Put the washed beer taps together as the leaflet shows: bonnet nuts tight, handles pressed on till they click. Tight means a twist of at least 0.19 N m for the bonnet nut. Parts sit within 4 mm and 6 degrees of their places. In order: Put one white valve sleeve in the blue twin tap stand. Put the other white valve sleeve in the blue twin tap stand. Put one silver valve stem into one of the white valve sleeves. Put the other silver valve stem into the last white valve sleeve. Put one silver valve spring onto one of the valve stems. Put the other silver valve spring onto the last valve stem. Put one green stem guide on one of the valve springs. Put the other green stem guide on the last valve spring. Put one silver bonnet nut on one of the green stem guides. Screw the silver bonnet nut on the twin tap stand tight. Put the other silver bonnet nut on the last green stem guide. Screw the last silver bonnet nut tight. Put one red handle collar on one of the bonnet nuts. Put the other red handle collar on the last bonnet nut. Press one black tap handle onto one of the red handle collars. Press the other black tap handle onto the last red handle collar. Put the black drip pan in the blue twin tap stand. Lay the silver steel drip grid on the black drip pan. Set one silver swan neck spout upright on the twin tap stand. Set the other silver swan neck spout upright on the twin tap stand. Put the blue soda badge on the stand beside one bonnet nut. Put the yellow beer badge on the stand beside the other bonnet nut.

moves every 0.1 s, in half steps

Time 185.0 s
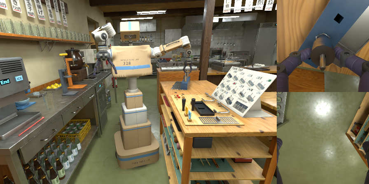C517 R439539493500600500597500525126t500426646i500574647e422473545 L643577674500600500403500477030t500524645i500477646e615489632

L498500502t500478491i500533485
Lt500492498i500512497
Lt500501500i500499500
Lt500503500i500497500
Lt500505500i500496500
Lt500508500i500493500
L498496502t500506500
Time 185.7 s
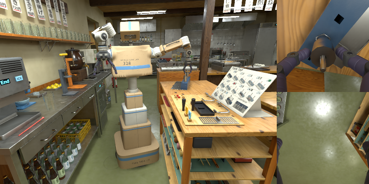C517 R439539493500600500597500525126t500426646i500574647e422473545 L643577674500600500403500477042t500530646i500472646e615489632

hold
L498496502500496500500
L498496502500474500500
L498496502500446500500e495484505
L497496504500420500500
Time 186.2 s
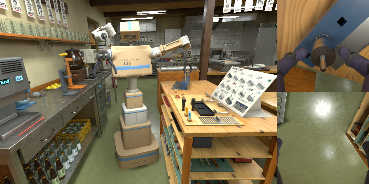C517 R439539493500600500597500525126t500426646i500574647e422473545 L643577674500600500409500458049t500533645i500468646e614488633

L495496503500402500500
L496498501500398500500
L498498502500396500500
L498496502500394498500
L498496502500394498500e488474510
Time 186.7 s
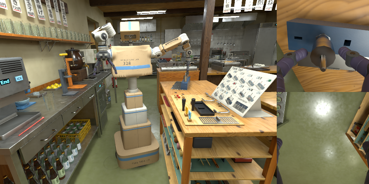C517 R439539493500600500597500525126t500426646i500574647e422473545 L643577674500600499484499401049t500533645i500468646e613483635

L498496502500394500500
L496496501500394500500
L498496502502396500500
L498496500500394500500
L498498500500396500500e495490507
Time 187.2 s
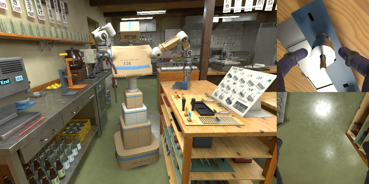C517 R439539493500600500597500525126t500426646i500574647e422473545 L643577674500600499575500434049t500533645i500468646e610477639

L498498502500396500500e500500500
L498496502500394500500e501502496
L498496502500392500500e501502496
L498496502500394500500e501502496
L498498502500396500500
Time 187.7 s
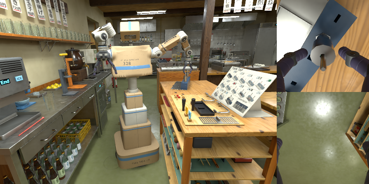C517 R439539493500600500597500525126t500426646i500574647e422473545 L643577674500600500596500528049t500533645i500468646e609477639

L498498500500394500500e500502498
L498496500500394500500e503504495
L500496502500394500500e502502498
L500496502500394500500e502502500
L497498504500394500500
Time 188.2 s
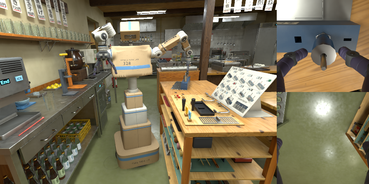C517 R439539493500600500597500525126t500426646i500574647e422473545 L643577673500600500527500596049t500533645i500468646e610476639

L498498502500396500500e500502500
L498496502500394500500e501504496
L498496502500394500500e500502498
L498496502498394500500
L497496504500396500500
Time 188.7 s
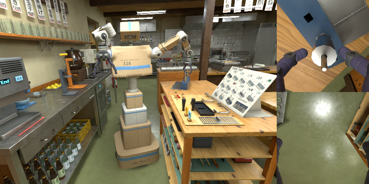C517 R439539493500600500597500525126t500426646i500574647e422473546 L643577673500600500433500575049t500533645i500468646e609476640

L497496504500412500500
L498498502500434498500t500496501i500504501
L496498501500462500500
L498496500500488500500t500496500i500505500
Lt500495500i500506500
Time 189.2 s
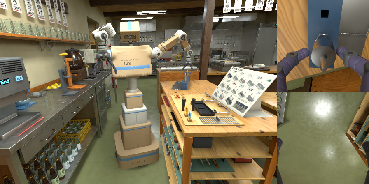C517 R439539493500600500597500525126t500426646i500574647e422473546 L643577674500600500405500532042t500530646i500471647e607473643

L498498502t500495500i500506500
Lt500499500i500505500
Lt500501500i500506500
Lt500493498i500509497
Lt500480493i500524490
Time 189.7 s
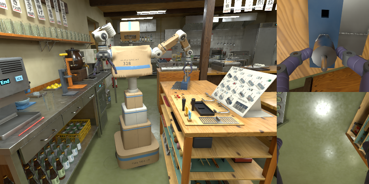C517 R439539493500600500597500525126t500426646i500574647e422473546 L643577674500600500405500532034t500528646i500477647e607473643

Lt500470487i500537480
L498496502500504500500t500468486i500540478
L498496502500526500500i500540478
L498496502500554500500
L498496502500580500500t500470487
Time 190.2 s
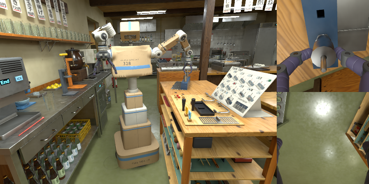C517 R439539493500600500597500525126t500426646i500574647e422473546 L643577674500600500414500551031t500525645i500478646e608474641

L498496502500598500500
L498496502498604500500
L498496502498604500500
L498496502500604500500
L498496502500604498500
